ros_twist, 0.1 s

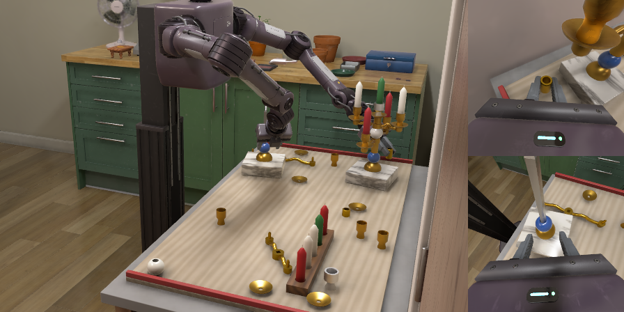R 308 -4 121, -36 61 -71, 86 51 0, 54. L 689 230 76, 68 -54 -50, -62 -78 -1, 21. Base. Camera 835 -1698 729, -34 88 -34, 93 36 1

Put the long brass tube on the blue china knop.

right_twist: {linear: {x: 0.068, y: -0.081, z: 0.045}, angular: {x: 0.00, y: 0.00, z: -0.66}}
right_gripper: {position: 0.057}
left_twist: {linear: {x: -0.182, y: -0.076, z: 0.113}, angular: {x: 0.01, y: 0.00, z: -0.71}}
left_gripper: {position: 0.011}
cmd_vel: {linear: {x: 0.000, y: 0.000}, angular: {z: 0.00}}
